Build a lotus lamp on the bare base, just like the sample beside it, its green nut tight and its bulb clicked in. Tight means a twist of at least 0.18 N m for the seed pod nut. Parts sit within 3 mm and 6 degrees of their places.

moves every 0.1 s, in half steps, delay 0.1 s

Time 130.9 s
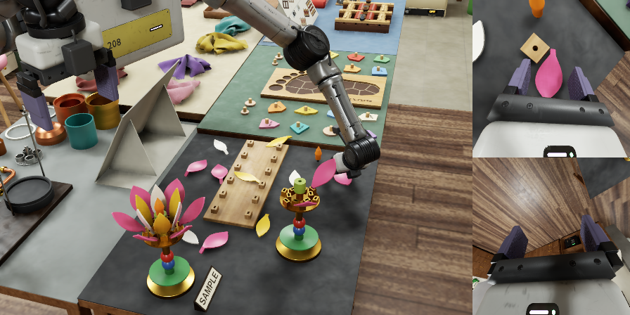C534 R441586408500600500569500573094e366570420 L570740582484575564597500524066e542647596

L500514500
L500504500
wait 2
L500500500500500500480
hold
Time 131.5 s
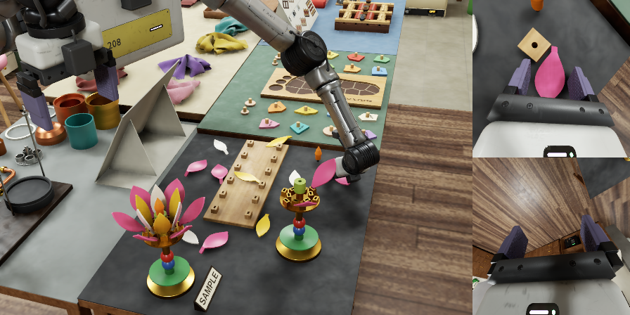C534 R441586408500600500569500573094e366570420 L570742582484575564597500524066e541648594

hold
hold
hold
hold
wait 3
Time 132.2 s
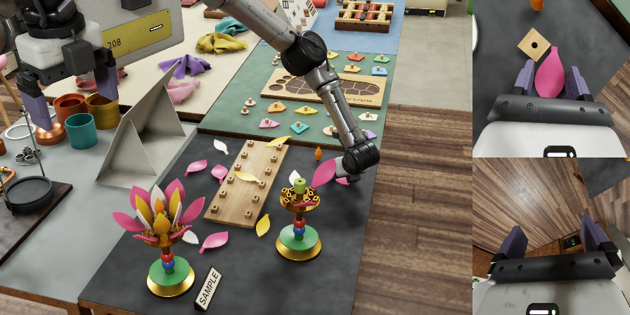C534 R441586408500600500569500573094e366570420 L570742582484575564597500524052e541648594

hold
L500500500500500500493
L500500500500500500504
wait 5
L500472500
L500442498
L500418492496496494500e540442559
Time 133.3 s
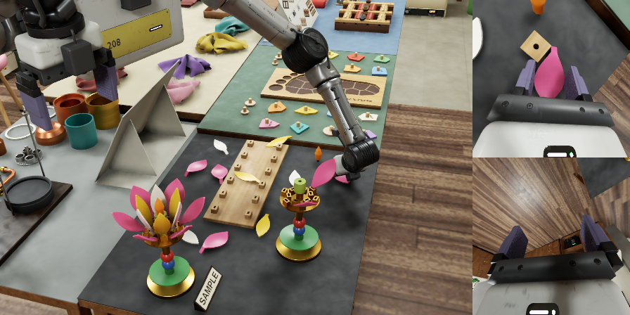C534 R441586408500600500569500573094e366570420 L570736582484575564597500524052e544644599

L493404480492492490500
L487394462487486484500
L484392447483480479500
L478396433479476477500
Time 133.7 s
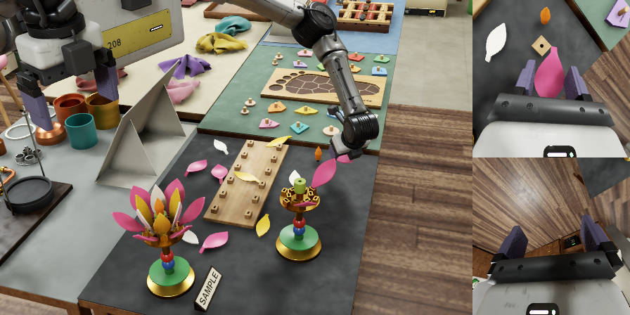C534 R441586408500600500569500573094e366570420 L567714574489582556594490533052e550631612

L475402423479476477500
L473408415479476479500
L471412409477474479500e512478488
L469418405477474481500e513482476
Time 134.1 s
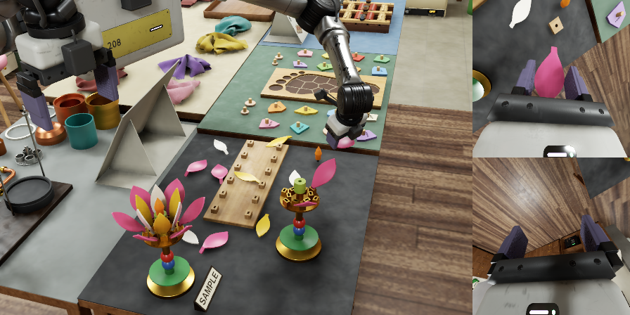C534 R441586408500600500569500573094e366570420 L562694556495592539583482552052e553624614

L466426399477474481500e511490464
L464434395475474483500
L464442391475474485500
L462454385475474485500
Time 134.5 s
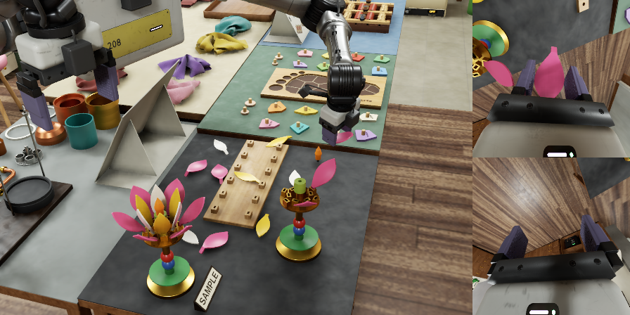C534 R441586408500600500569500573094e366570420 L554679534502598522569483571052e555624605

L460466381474474487500
L458488380474474489500
L462512387474476489500
L469542407476480491500
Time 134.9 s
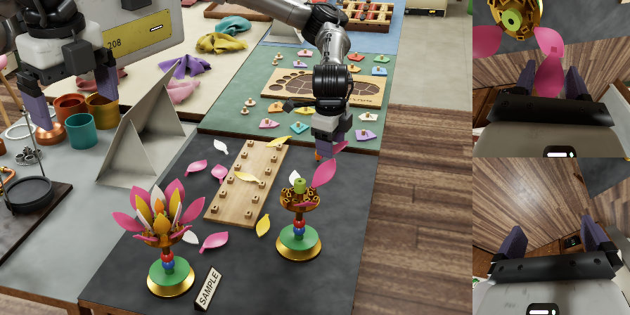C534 R441586408500600500569500573094e366570420 L546676508508600504552492585052e552629587

L478562435480484493500e475536461
L487566468488490496500e481528481
L496558490
L502534500
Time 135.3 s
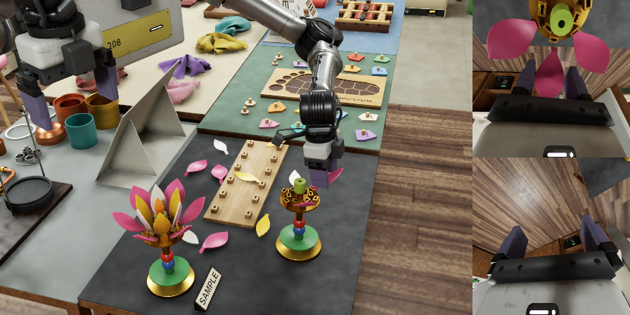C534 R441586408500600500569500573094e366570420 L543689498512599496545498589052e548636581

L502512502
hold
hold
hold
L498502502502500504500
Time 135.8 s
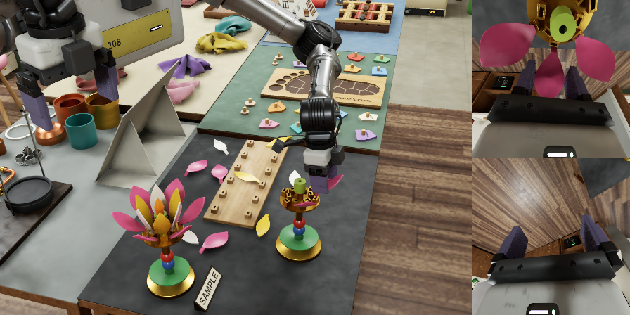C534 R441586408500600500569500573094e366570420 L543690499512599496545498589052e548637581

L498504502502498506500
L500506502
L500508500500500502500
L500512500
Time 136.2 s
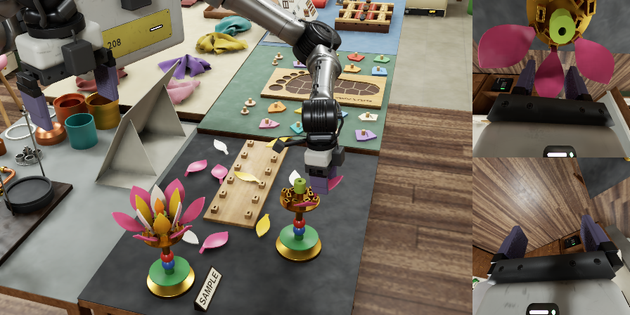C534 R441586408500600500569500573094e366570420 L543691499509600497544499590052e547637581

L500512500
L500512500
L500512500
L500512500
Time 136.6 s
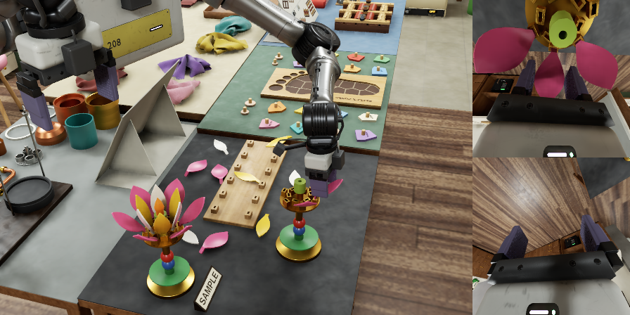C534 R441586408500600500569500573094e366570420 L543694499509600497545499589052e547638581

L500510502
L500506502
hold
hold
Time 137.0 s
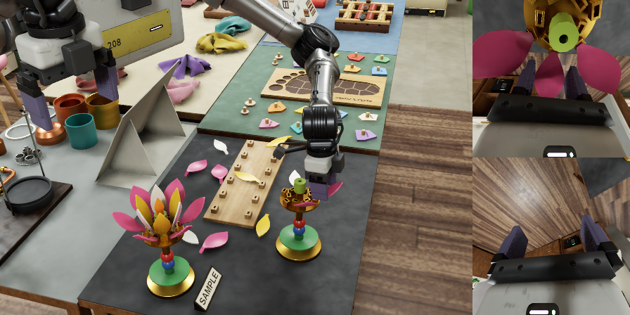C534 R441586408500600500569500573094e366570420 L543695499508600496545499589052e546639581

L500502500500500500510
L500502500500500500508
hold
hold
hold
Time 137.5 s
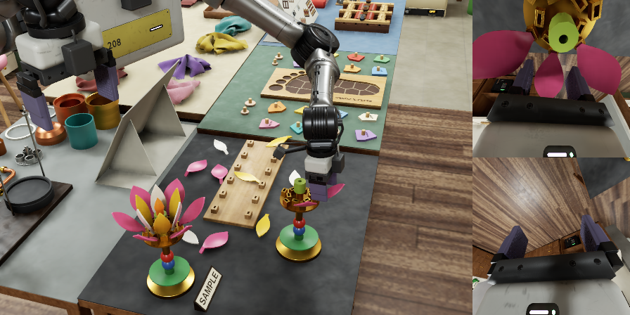C534 R441586408500600500569500573094e366570420 L543696499508600496545499589060e546639581

L500500500
hold
hold
L498474500
L496448502
